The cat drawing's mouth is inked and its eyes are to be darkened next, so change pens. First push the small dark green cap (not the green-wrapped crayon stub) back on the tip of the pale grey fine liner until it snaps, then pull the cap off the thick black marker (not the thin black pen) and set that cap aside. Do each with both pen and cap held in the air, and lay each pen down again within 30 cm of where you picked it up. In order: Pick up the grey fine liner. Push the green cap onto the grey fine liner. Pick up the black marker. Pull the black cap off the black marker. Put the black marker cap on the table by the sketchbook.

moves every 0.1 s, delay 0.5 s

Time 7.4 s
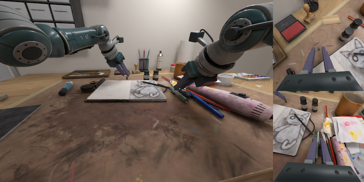C525 R543535334496569572599493512013e552491236 L487533380532577555587500450024e448494295 E535524

L500501501
hold
hold
hold
R495505499
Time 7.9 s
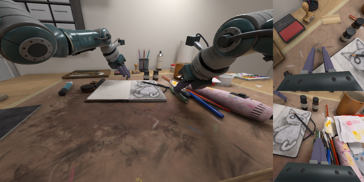C525 R542536334496569573599493512000e551492236 L488535381532577555587500450024e450493296 E535524

R489505498
R484504497
R483504497
R482503497
R482503497
R489500497499500501500
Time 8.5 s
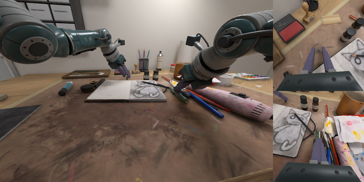C525 R541536334496569573599493511000e551492236 L488535382532577555587500450024e451493296 E535524

R498497498499500502513
R509495501499500503500
R518497503499500504500
R522500503500500504500
R522500502500500504500
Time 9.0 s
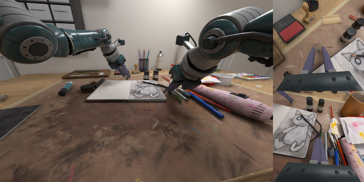C525 R533536333497569572599493511000e549492236 L488535382532577555587500450024e451493296 E535524

R515500501
hold
hold
hold
hold
